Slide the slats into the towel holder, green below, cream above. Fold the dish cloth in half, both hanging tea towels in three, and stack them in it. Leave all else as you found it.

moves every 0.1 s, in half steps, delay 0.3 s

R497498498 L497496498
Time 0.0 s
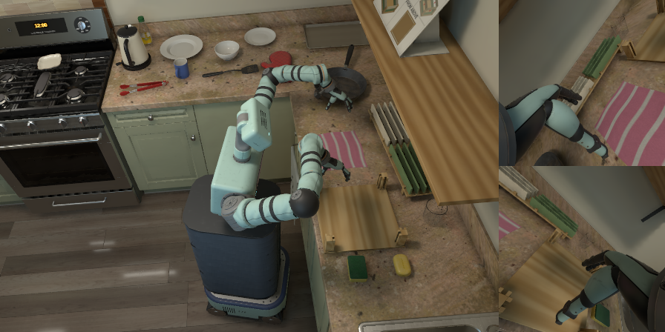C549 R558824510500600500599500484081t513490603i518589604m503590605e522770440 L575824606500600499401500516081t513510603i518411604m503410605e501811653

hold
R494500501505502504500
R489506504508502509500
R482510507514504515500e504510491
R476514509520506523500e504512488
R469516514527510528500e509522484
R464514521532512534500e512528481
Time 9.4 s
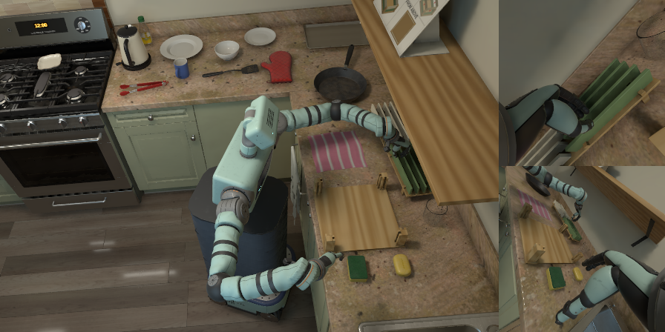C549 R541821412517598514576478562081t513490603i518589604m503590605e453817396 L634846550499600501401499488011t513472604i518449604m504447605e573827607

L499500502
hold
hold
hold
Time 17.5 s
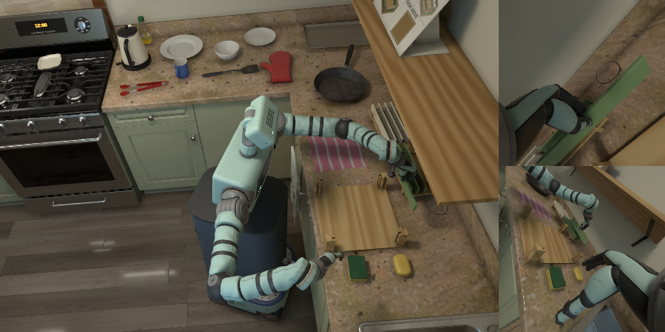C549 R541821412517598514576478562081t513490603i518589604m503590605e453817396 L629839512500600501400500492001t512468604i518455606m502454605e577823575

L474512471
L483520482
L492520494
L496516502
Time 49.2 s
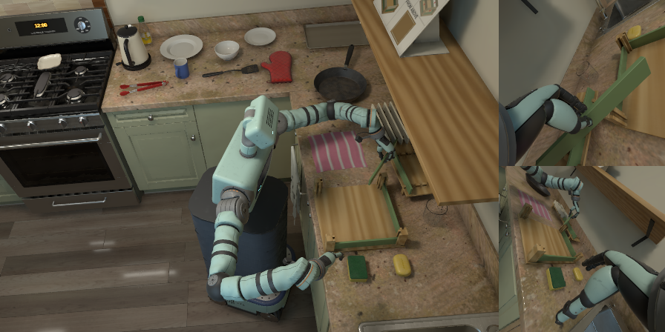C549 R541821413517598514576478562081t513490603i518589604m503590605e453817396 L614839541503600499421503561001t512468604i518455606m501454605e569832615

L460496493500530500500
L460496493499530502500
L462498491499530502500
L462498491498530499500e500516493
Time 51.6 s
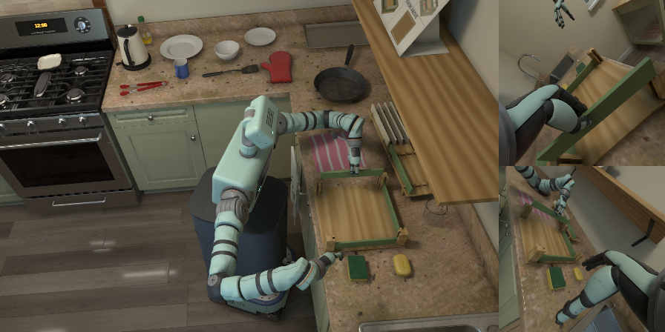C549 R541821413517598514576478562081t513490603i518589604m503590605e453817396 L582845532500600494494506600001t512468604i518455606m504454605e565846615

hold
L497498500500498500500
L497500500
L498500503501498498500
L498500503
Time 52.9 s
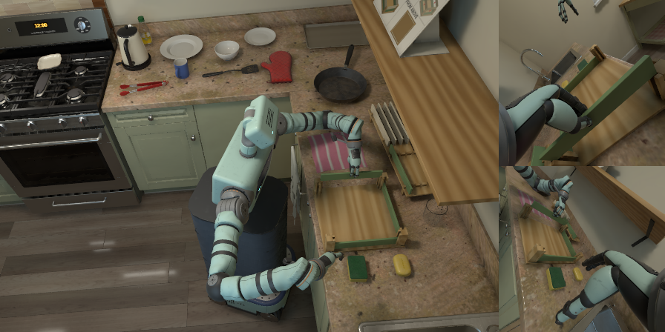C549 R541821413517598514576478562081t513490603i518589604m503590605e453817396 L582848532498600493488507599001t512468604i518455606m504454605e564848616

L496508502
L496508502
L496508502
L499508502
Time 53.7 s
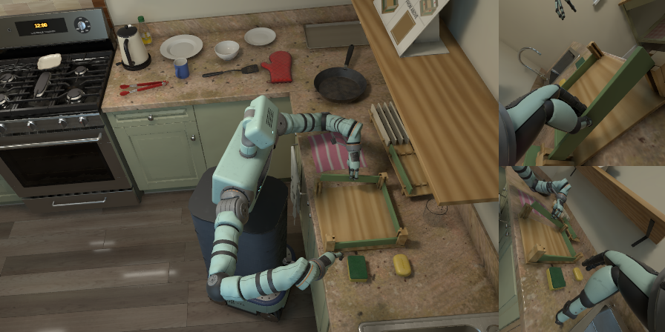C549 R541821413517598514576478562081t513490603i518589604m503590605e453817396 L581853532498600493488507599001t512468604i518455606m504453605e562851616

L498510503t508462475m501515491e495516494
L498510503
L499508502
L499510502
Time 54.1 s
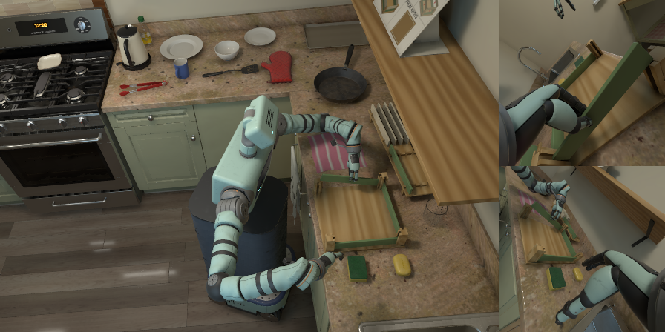C549 R541821413517598514576478562081t513490603i518589604m503590605e453817396 L582855532498600492488508599001t512468604i518455606m504453605e561853616

L499498502
hold
hold
hold
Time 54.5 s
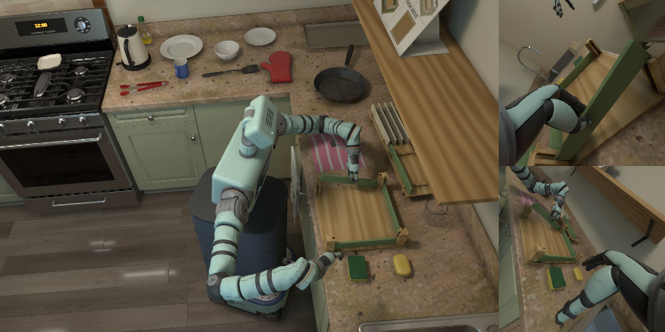C549 R541821413517598514575478562081t513490603i518589604m503590605e453817396 L581857532498600492488508599001t512468604i518455606m501454605e560855616

hold
hold
L499494502
L497490500500500497500
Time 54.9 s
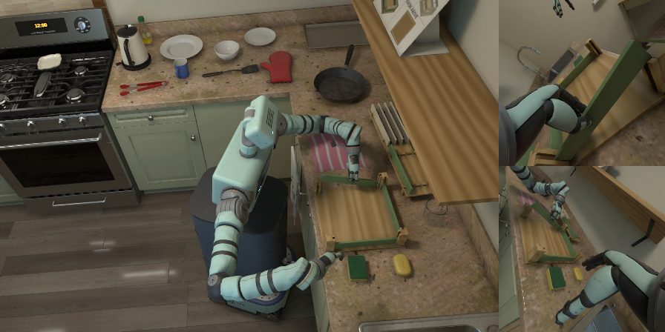C549 R541821413517598514576478562081t513490603i518589604m503590605e453817396 L581857532498600492488508599001t512468604i518455606m501454605e561855616

L496488502500500493500
L496486502502500491500
L497484500500500490500
L497484500498500489500
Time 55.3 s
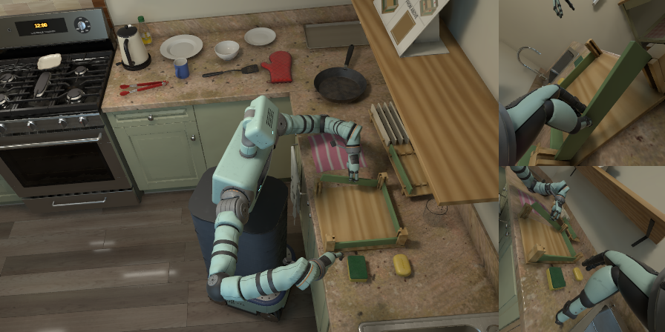C549 R541821413517598514576478562081t513490603i518589604m503590605e453817396 L581856532499600492488508599001t512468604i518455606m501454605e561854616

L496484502500500487500
L496484502500500487500
L497484500501500488500
L497482500501498488500
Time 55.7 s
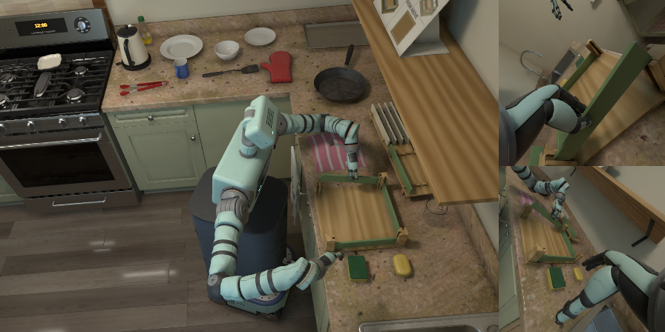C549 R541821413517598514576478562081t513490603i518589604m503590605e453817396 L581854532506599492489509599001t512468604i518455606m501454605e562853616

L496482502500498487500t509462475m503516490
L496484502500500487500
L496484502500500487500
L494484501500500487500
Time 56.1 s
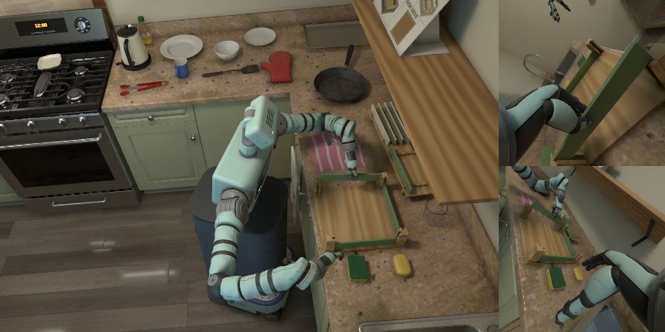C549 R541821413517598514576478562081t513490603i518589604m503590605e453817396 L581850532515599493489509599001t512468604i518455606m501454605e563851616

L494486501500500490500e502500494
L496488502502500491500e502502494
L496490502500500493500
L496492502
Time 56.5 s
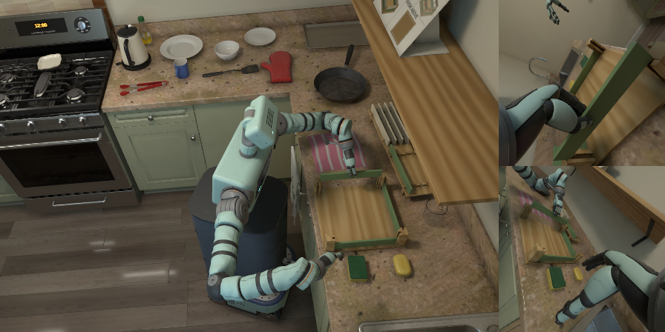C549 R541821413517598514576478562081t513490603i518589604m503590605e453817396 L581848532523597493490510599002t513468604i518455606m503454605e563849617

L498494503500500497500
hold
hold
L500500503500502503500
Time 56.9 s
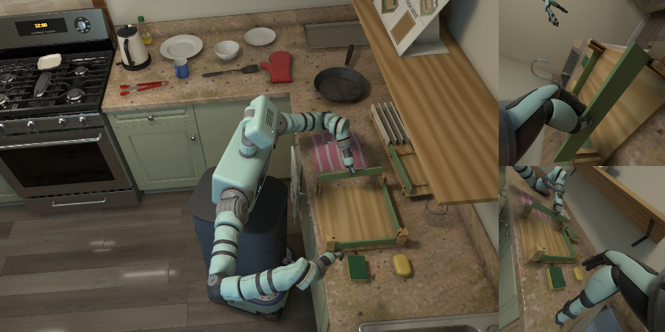C549 R541821413517598514576478562081t513490603i518589604m503590605e453817396 L580845532529595493491510599001t513469604i518455606m503454605e563849616

L502500501501504506500
L503500502501504506500
L503500502499504504500
L500498503500502503500m501514491
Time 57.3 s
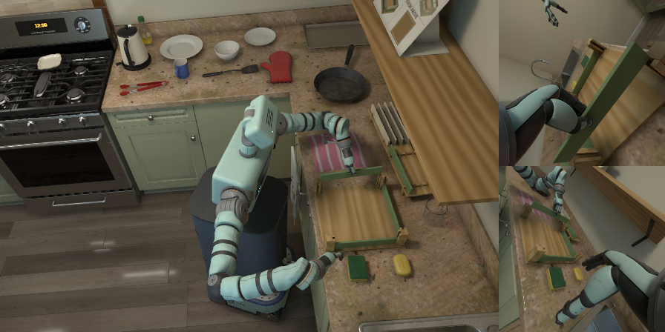C549 R541821413517598514576478562081t513490603i518589604m503590605e453817396 L580845532529595493491510599001t513469604i518455606m503454605e563849616

hold
hold
L499498502
hold
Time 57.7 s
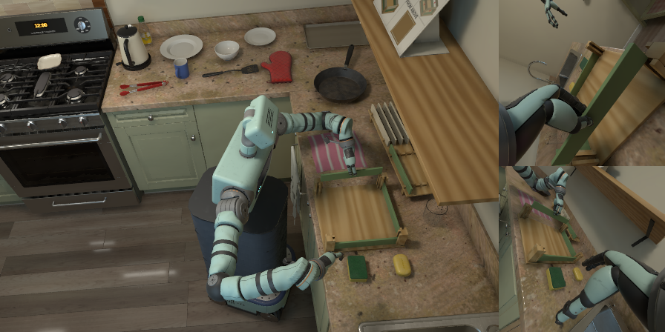C549 R541821413517598514576478562081t513490603i518589604m503590605e453817396 L581846532525597492494509599001t514469604i518455606m503454605e563849616

hold
L499494502
L499488502
L498484503
L498482503
L499484502
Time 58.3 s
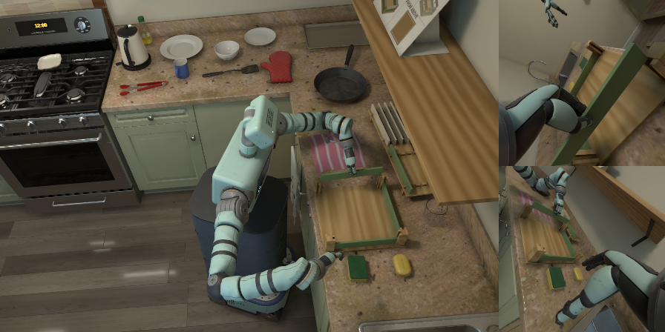C549 R541821413517598514576478562081t513490603i518589604m503590605e453817396 L581846532525597493493509599001t514469604i518455606m504454605e564849616

L499488502
L499492502
hold
hold
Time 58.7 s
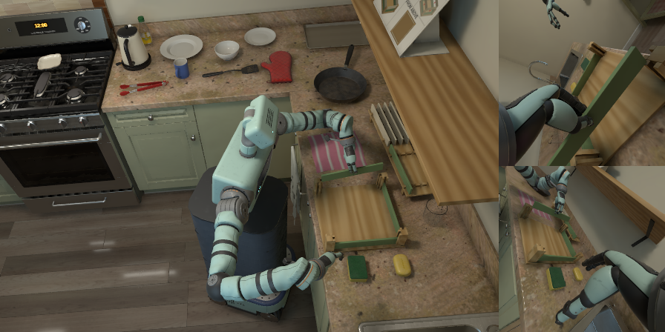C549 R541821413517598514576478562081t513490603i518589604m503590605e453817396 L581843532525597493493509599001t514469604i518455606m504455604e565846616

Lt506462475m501513492
hold
hold
hold
hold
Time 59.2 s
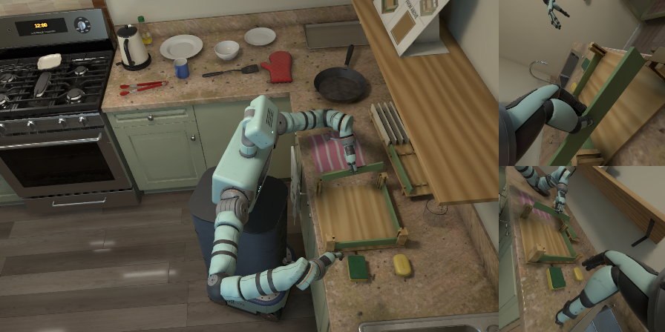C549 R541821413517598514576478562081t513490603i518589604m503590605e453817396 L581842532525597493493509599001t514469604i518455606m503455604e565845616

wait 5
L498496503
Lt505462476i497530480m502513493
hold
L499498502499502502500
L499502502499504504500
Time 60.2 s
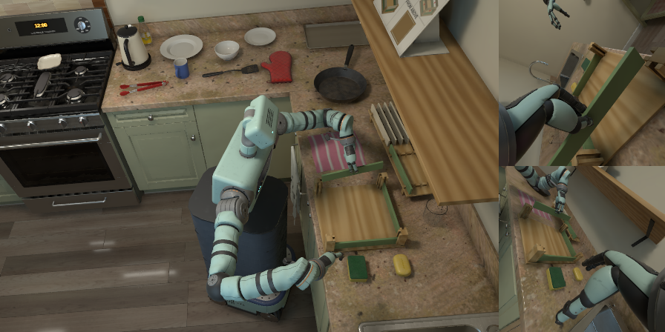C549 R541821413517598514576478562081t513490603i518589604m503590605e453817396 L581842532525597493493509599001t514469604i518455606m502455604e565845616

L499504502501506506500
L499506502502506507500
L499506502502506507500
L499504502502506507500
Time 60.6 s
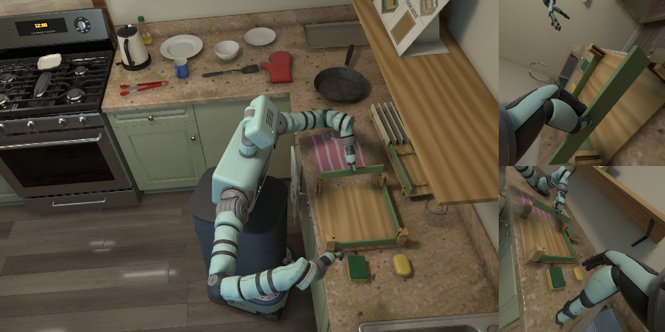C549 R541821413517598514576478562081t513490603i518589604m503590605e453817396 L581843532523597492495509599001t513469604i518455606m505454605e565846616

L500504503502506507500
L500504503501506506500
L499502502501504506500
hold
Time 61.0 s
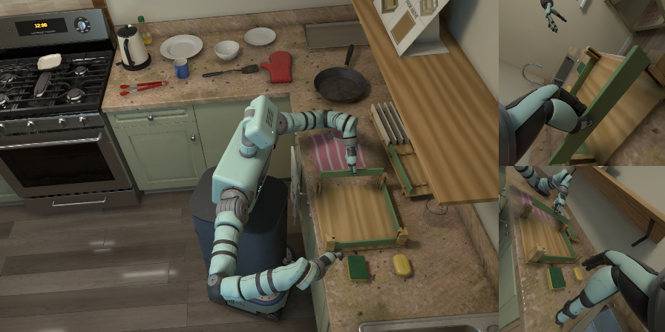C549 R541821413517598514576478562081t513490603i518589604m503590605e453817396 L581844532518598493499507600001t513469604i518455606m505454605e565846615

hold
hold
L498492503t505466481i497527484m500511494
L498488503t504470484i497524486m500510495
L499488502498498499500t504472486i498522487m499509495
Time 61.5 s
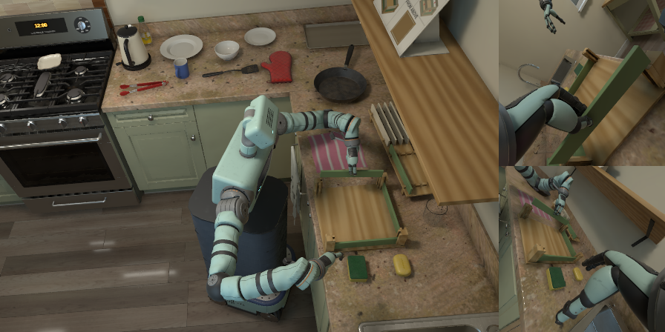C549 R541821413517598514576478562081t513490603i518589604m503590605e453817396 L581845532514599493502506600001t513469604i518455606m505454605e565846615

L499492502498496499500t504474488i498521489m498508496e502506494
L499496502498494496500t504475489i498520490
L499498502498494496500t504476489i498519490m499507496
L498498503498494499500t504477490i499519491
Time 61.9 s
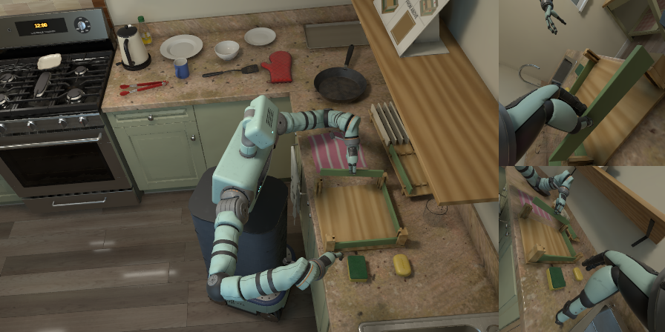C549 R541821413517598514576478562081t513490603i518589604m503590605e453817396 L581844532514599493501507600002t513469604i518455606m506454605e565845615

L498498503500496497500i498518491
L499498502500496497500t503478491m501506497
L499498502498496499500
L499498502498498499500
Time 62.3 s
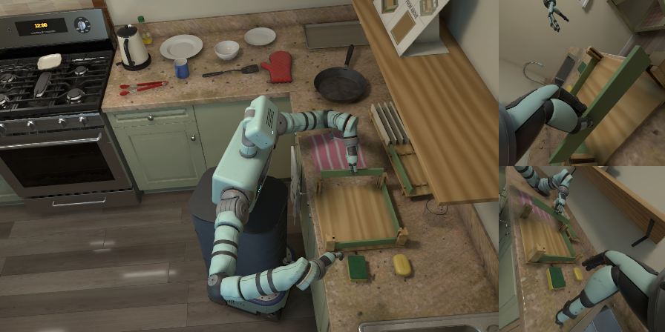C549 R541821413517598514576478562081t513490603i518589604m503590605e453817396 L581844532516598493497508600002t513470605i518455606m504454605e565846615

Li497517492m500506497
hold
hold
hold
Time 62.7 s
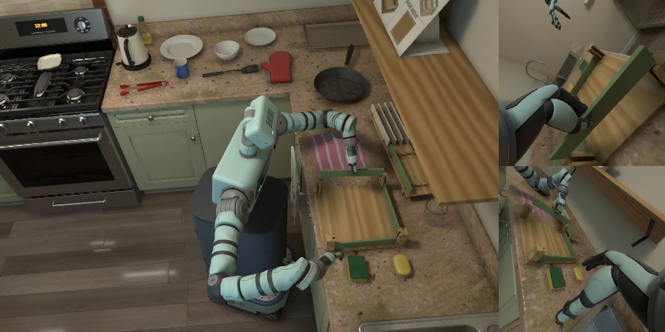C549 R541821413517598514576478562081t513490603i518589604m503590605e453817396 L582844532518598492495509599003t513470605i519456606m504454605e565846615

hold
hold
L498498503500498500500
L499500502503496500500
L499500502503494500500t505478491
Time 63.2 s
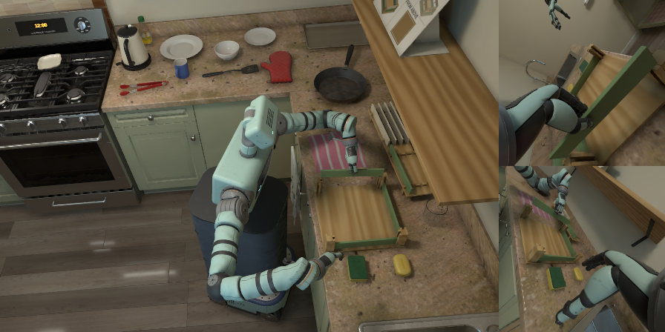C549 R541821413517598514576478562081t513490603i518589604m503590605e453817396 L582844532518598492495509599003t513470605i519456606m504454605e565846615

L497500500503494500500
L497500500503494500500
L499500502503494500500
L499500502503496500500
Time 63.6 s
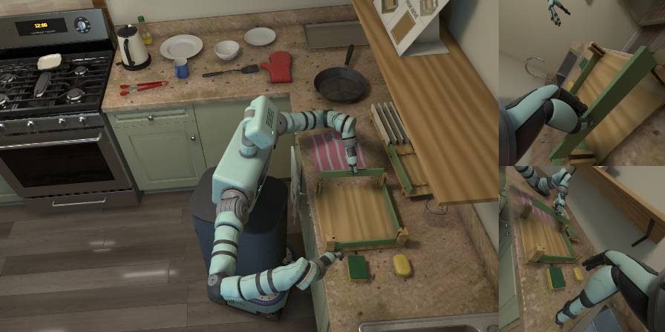C549 R541821413517598514576478562081t513490603i518589604m503590605e453817396 L582845532518598495491507599003t513470605i519456606m504454605e565846616

L499500502501496498500
hold
L498498503
hold
